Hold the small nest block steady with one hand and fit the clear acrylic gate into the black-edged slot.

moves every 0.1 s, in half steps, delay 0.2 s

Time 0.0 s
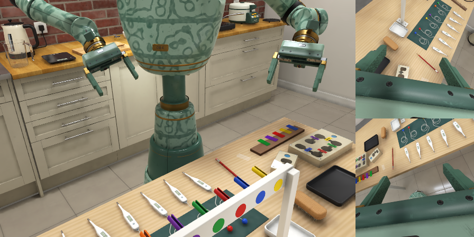C527 R455583464553567448419524447110e366520525 L576576442461565435413498550110e608543550

hold
R500502500 L500502500
R500510500e500508498 L500510500e502508500
R500522500e500518496 L500522500e502518500
R500532500e499528494 L500532500e502530500
R500540500e499536494 L500540500e500536500
R500550502e500544496 L500550500e498540500
R500550500e500544496 L500550500e498540500
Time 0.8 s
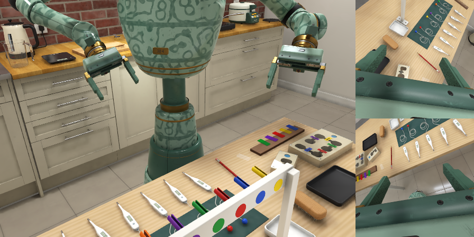C527 R455586464553567448419524447110e366523524 L576580442461566435413498550110e608547550

R500544500e500542496 L500542500e500538500
R500540500e498540496 L500540502e500538500
R500540500e498542496 L500540502e498538500
R500542500e498542496 L500542500e498538500
R500540500e498540496 L500540500e498538498
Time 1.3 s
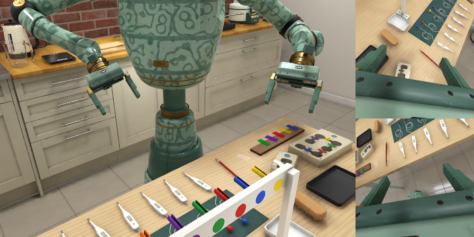C527 R455600464553567448419524447110e366535523 L576593442461565435413498550110e608557550

R500538500e498540496 L500538500e498536500
R500538500e498540496 L500536502e500534500
R500540502e498542496 L500540502e498536500
R500540502e496542496 L500540500e498538498
R500540500e495542494 L500540500e498538498
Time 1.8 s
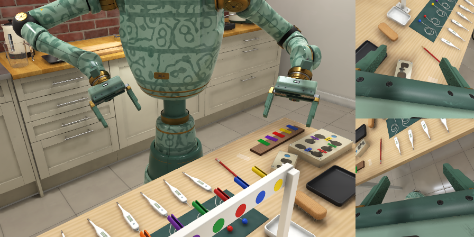C527 R455611464553567448419524447110e366546522 L576604442461565435413498550110e608567550

R500544500e497546494 L500544500e498540498
R500544500e495546494 L500544500e496540498
R500542500e496546496 L500542500e496538498
R500540500e496544496 L500540500e496536500
R500538502e495542494 L500538500e496534500
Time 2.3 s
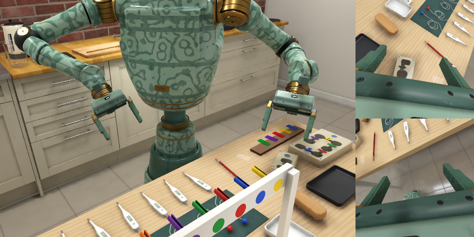C527 R456621464553567448419524447110e365558520 L576614442461566435413497550110e607577550

R500538500e495542494 L500538502e496534500
R500536500e495542494 L500536502e496534500
R500530500e493540495 L500530500e496532500
R500520500e493532495 L500520500e498526500
R500510500e496516496 L500510500
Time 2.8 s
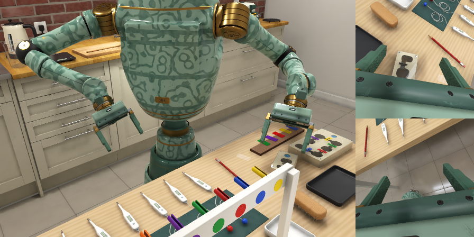C527 R455632464553567448419524447110e364569519 L576625442461566435413498550110e606587550

hold
hold
hold
hold
R520496496498498500491 L500500504500500500497
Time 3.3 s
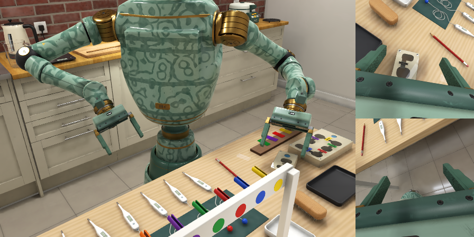C527 R455635464553567448419524447110e363573518 L576628442461565435413498550110e606590550

R541492492498496502483 L503500508500500500493
R571488487496494502500 L507502511
R595486484494494503491 L509504513500500498497
R605486487494494505500 L512506515
R606488491494492505492 L510506515502500500496
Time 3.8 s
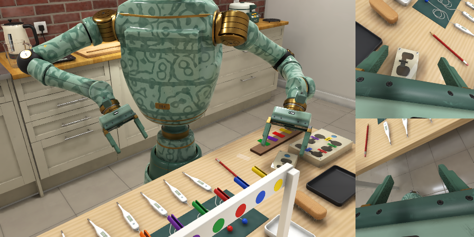C527 R464634462554567449420522445093e367576511 L576629443461565435413498550103e605589551

R608490497494492505500 L510506515502500500500
R608492499494492503491 L510506515500500498497
R607496503494492503500 L512506515
R607500505494492503491 L509506513500500500496e489504511
R607504507494492505500 L509508513502502498500e489506509
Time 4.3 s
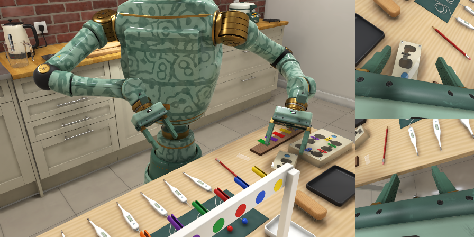C527 R489631460555566449423517439067e390584492 L579630447462566436413498550093e604588555

R599504508494492505500e596524480 L509508513
R563502508e557542508
R522502504498498500500e518562534
R498502502e499570550
Re502570556
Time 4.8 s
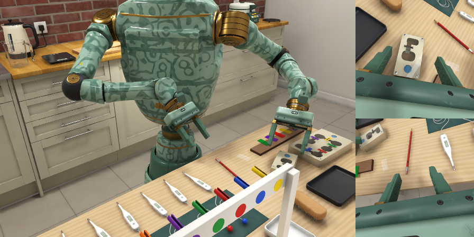C527 R518631461556566450427511433058e414591485 L582632450462567436414499550089e602588558

Re508566558
Re514564561
R514504503498498500492e531554551 L502502502500500500497
R555508508496496502500e561530524 L505504508
R592514513492492505500e585510501 L509508511e485510510
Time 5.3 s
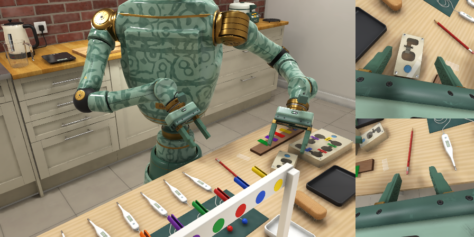C527 R518631461556566450427511432058e416608499 L581632450462567436414499550089e602588558

R606520515492490505500e592500497 L511512511502500498500e481516510
R598526516492490505500 L509512509e485514508
R580526516492490503500 L507508507
R560526512492492503500 L505506508
R539522508494494503500 L503504506
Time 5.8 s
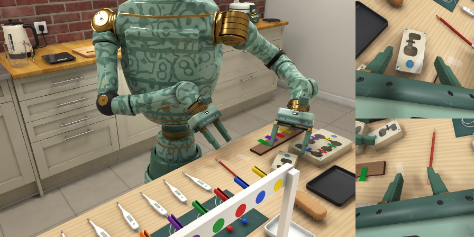C527 R539636464557565450432504427050e436612502 L584634452463568437414500550086e599590560

R523516506496494502500 L502504504
R508508503
hold
hold
hold
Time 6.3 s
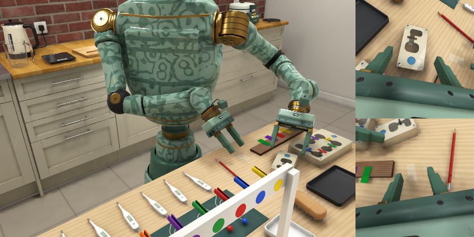C527 R549641466558564451436499423050e444611502 L585636453463568437414500550086e598590560

R504506502500500498479 L500502496
R510512503 L499508492
R513518505e512494495 L499514492
R513522505e511486485 L499518494500500498493
R506520503e506486483 L497522494
R502514502e503488488 L498520496500500500491
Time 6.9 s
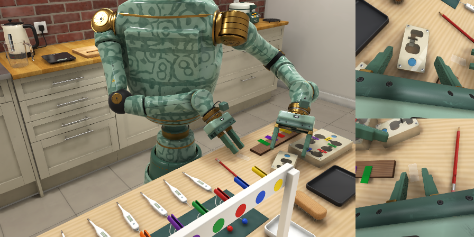C527 R551643466559564451436500423029e446610502 L584637452463568437414500550086e599591559

R500512500 L498516498
R500512500 L500510500
L500504500
hold
L500500500500500500496
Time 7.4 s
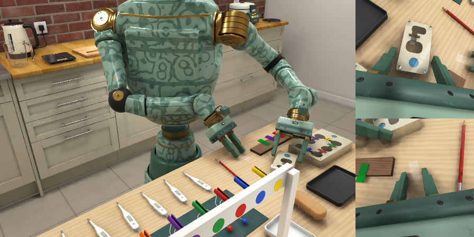C527 R552647467559563451436500423029e446608499 L584642451463568437414500550072e598593558

L500500500
R498508500502500502471 L500500500500500500460
L500500500500500500460
R500508500 L500500500500500500490
L500500500500500500490
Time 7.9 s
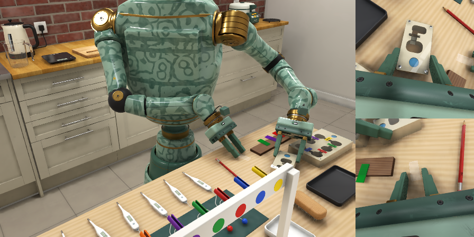C527 R552647467560563451436500423029e446608499 L584642451463568437414500550059e598594558

L500500500500500500490
R500500500
R500492500
R500480500500500502500
R500470500
R500470500
R500474500
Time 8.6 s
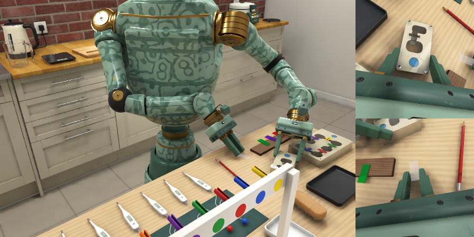C527 R552645467559564451436500423019e446608499 L584642451463568437414501550059e598594558

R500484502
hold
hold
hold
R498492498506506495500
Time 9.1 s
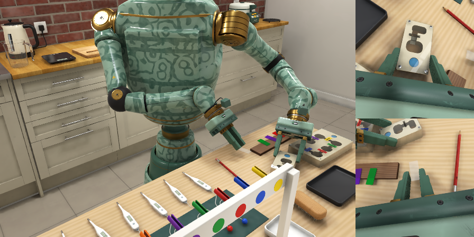C527 R552640467559564451436500423019e446606497 L584642451463568437414500550059e598594558

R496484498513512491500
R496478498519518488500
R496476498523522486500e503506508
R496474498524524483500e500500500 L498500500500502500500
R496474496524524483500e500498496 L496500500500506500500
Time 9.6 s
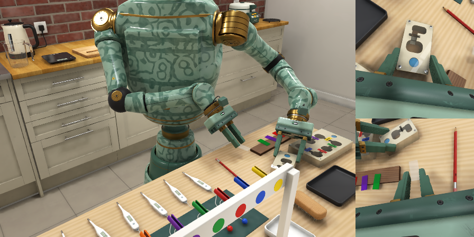C527 R551636466559565452429513431019e446608499 L584642451463568437414501550059e598594558

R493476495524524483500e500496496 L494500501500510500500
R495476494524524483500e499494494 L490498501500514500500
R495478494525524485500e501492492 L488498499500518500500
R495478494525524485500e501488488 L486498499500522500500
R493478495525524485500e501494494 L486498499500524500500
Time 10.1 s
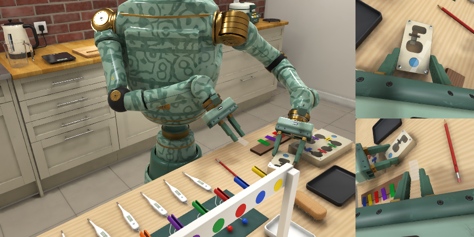C527 R550630465558567454420538454019e446607498 L583642451458568440418501558059e600592556

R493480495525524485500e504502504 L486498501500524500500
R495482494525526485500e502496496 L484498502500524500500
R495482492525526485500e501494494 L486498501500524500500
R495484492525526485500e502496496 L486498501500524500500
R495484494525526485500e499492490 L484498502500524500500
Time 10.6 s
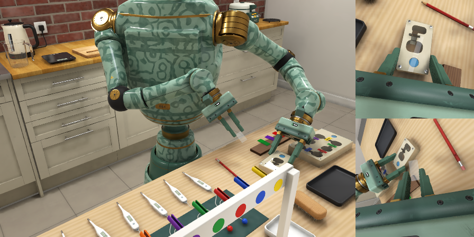C527 R548625463558569457419557484019e447606497 L579642451446568451433500574059e606590550

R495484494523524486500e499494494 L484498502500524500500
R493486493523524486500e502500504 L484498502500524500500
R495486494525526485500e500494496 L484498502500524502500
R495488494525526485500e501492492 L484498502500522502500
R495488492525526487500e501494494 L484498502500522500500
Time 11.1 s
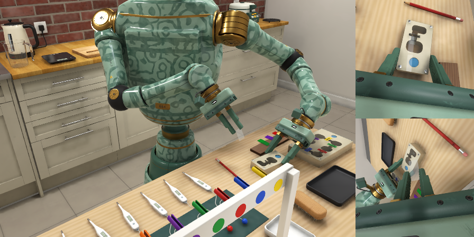C527 R547621462557571459428567516019e447605496 L575642452437568464451501587059e611587543

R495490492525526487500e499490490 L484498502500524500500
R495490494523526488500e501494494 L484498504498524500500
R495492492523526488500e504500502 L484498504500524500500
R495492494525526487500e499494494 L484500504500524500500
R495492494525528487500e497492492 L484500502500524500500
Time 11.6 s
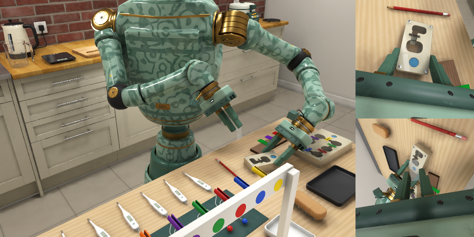C527 R546618460556573462444568547019e447603494 L570642452430568478471501596059e615585535

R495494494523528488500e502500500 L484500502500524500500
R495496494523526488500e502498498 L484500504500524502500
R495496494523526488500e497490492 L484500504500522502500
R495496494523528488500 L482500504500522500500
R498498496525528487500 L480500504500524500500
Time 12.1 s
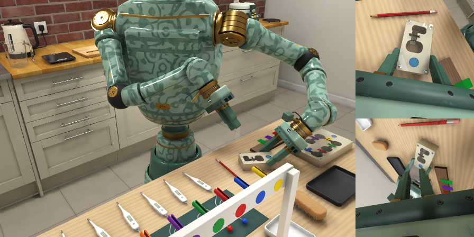C527 R545617458556575464464561571019e448602493 L567642453427568493491501600059e618583525

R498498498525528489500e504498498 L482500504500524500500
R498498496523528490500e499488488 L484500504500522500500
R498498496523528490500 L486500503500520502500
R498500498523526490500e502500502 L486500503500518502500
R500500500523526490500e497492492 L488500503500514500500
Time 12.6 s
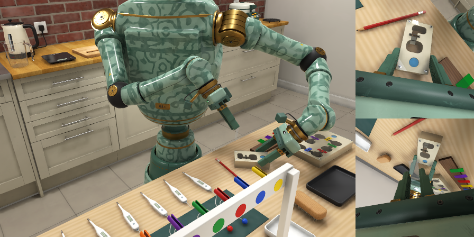C527 R544616457555577466494544590019e448601492 L562642454428568510514501599059e619580515

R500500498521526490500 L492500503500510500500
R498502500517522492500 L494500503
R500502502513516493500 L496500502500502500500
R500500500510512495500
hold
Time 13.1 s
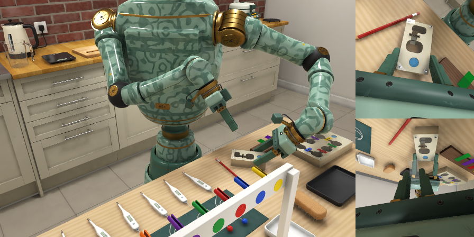C527 R544617456554578469518525595019e449600492 L560642454429568517523501597059e620578510

hold
R518528496e499486486
R535552492e504474479
R529554491e502476482
R516542496500498498500e499492494
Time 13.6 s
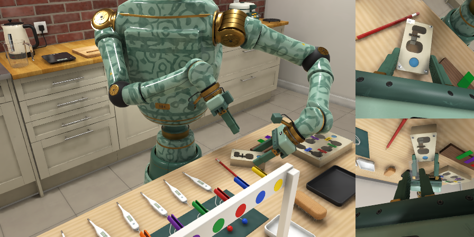C527 R545619456554578470522522595019e449600492 L560642454429568517524501597059e620578510

R504524500
R500508500
hold
hold
R500506500499498494500
R502510500499498488500
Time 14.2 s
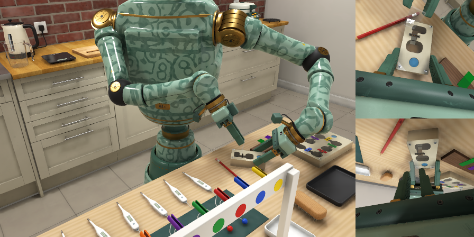C527 R549628455555578470521522595019e450597490 L560642454429568517524501597059e620578510

R500512500497498486500
R500512500497496486500
R500514500
R500512502500500496500
R500508504
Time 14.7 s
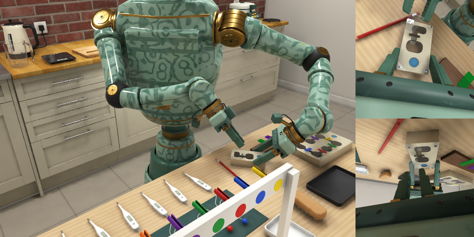C527 R550631455561573470522522595019e446601492 L560642454429568517524501597059e620578510

R501504506
R499502506
R499502508
R499504508
R499504510
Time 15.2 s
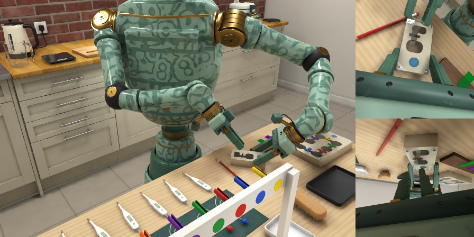C527 R550633456564571469522522595019e445602493 L560642454429568517524501597059e620578510

R499500508
R499500508
R499502508502500498500
R501502506
R500500504502500498500
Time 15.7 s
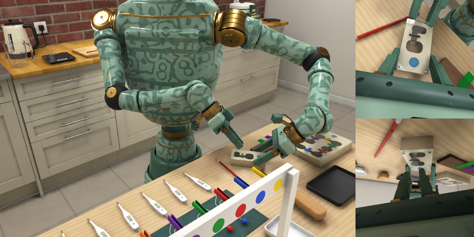C527 R549633457564571470522521595019e445603494 L560642454429568517524501597059e620578510

hold
hold
R502500500510498495500
R502502498519498492500
R499504494521500492500
R499504494519500494500
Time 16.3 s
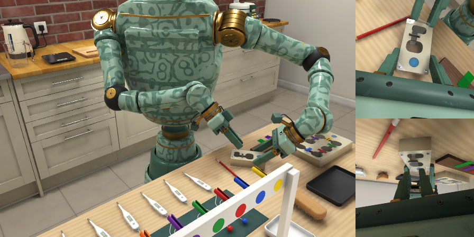C527 R549634458565570470522519595019e444604494 L560642455429568517524501597059e620578509

R499506494516500496500
R500508496510500497500
R498512498
R498514498
R498516500
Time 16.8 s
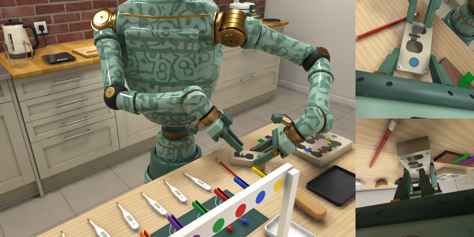C527 R549635457569571483522502597019e444603493 L560642454429568517524501597059e620578510

R500514500
R500514500
R500512500
hold
hold
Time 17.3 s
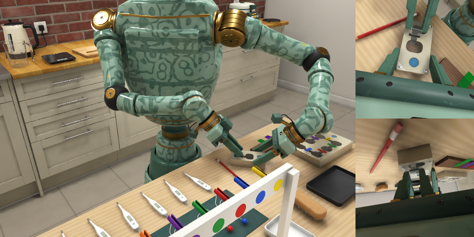C527 R549639457569570484522501597019e444604494 L560642454429568517524501597059e620578510

R498504500
R498500500500500502517
hold
hold
R500498500500500502500
R500496502
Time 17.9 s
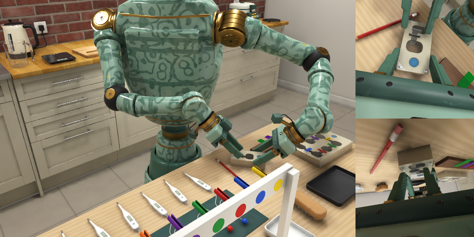C527 R549639457570570483523501597036e444604494 L560642454429568517524501597059e620578510

R496484502
R490470503500500500503
R475452507
R459442512500500500510
R445442516
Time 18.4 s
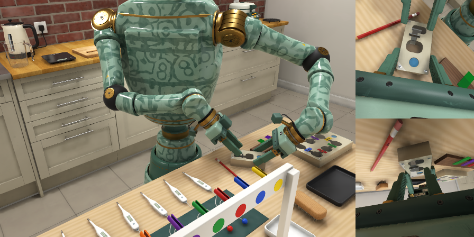C527 R548636457569570483523501597039e443603493 L560642454429568517524501597059e620578510

R440450518500500500511
R440460518
R444468518502500500510
R457478514
R471488509
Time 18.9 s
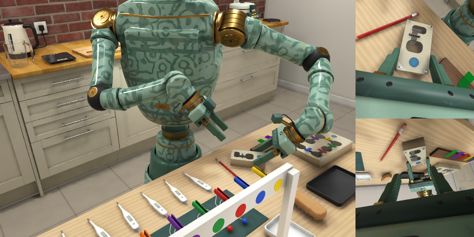C527 R535623461569570483523501597060e429602491 L560642454429568517524501597059e620578510

R486494503
R496498502
hold
hold
L504500500500496500500
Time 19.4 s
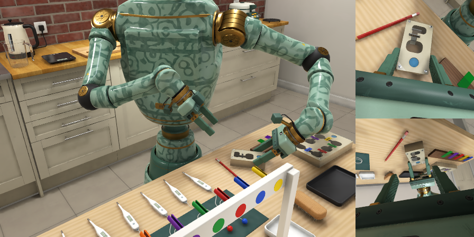C527 R528619463569570483523500597070e423601491 L560642454429568517524501597059e620578510

L508500497500490500500
L514500497500482500500
L518500496500474500500
L522500498500468500500
L524500498500466500500
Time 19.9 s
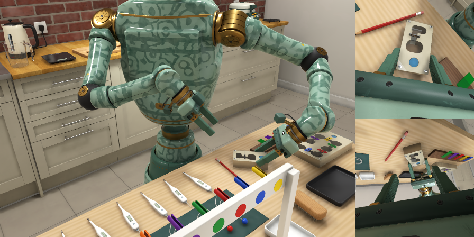C527 R528620463569570484523500597070e423601491 L562642454428568510514501599059e620579513

L524500498500464500500
L524498496500464500500
L524498498500464500500
L524498498500464500500
L524498498500466500500
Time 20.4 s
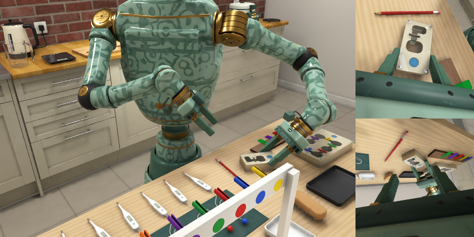C527 R528620463569570484523500597070e423601491 L568642452428568486482501598059e617583528

L522498498500466500500
L522498498500464500500
L522498500500464502500
L522500500500466502500
L522500500498466500500
